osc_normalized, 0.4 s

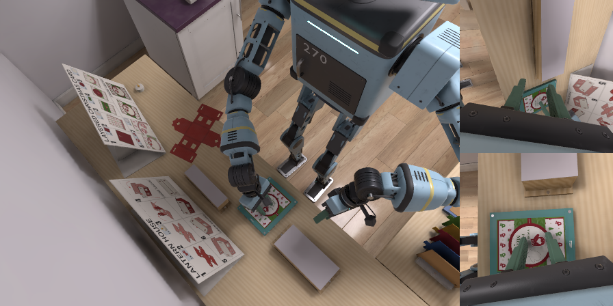R 484 122 836, -8 43 -90, 98 18 0, 34. L 395 288 922, 50 -16 -85, 81 -26 53, 40. Camera 705 331 1974, -22 -36 -91, -73 68 -10

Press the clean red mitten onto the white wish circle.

[-0.110, 0.009, 0.004, 0.000, 0.000, 0.000, 0.39, 0.000, 0.000, 0.000, 0.000, 0.000, 0.000, 0.27]
